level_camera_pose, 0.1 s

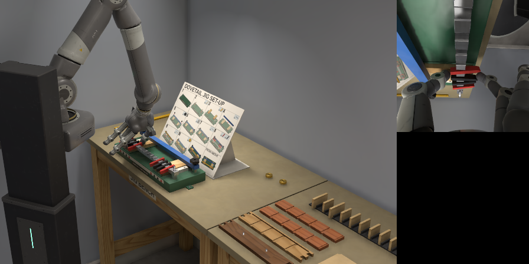R -262 969 2086, -26 91 32, -81 -2 -58, 59, tips 0 -41 176, 30 120 161, 0 42 178, -30 119 162. Base. Camera 1053, 0 40 91, 100 0 0
R435742771474591532419498442059t500500500i500500500m500500500r500500500 B500500500

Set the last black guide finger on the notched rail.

R435743771474591532419497442060t500498500i500505496m500499500r500505496
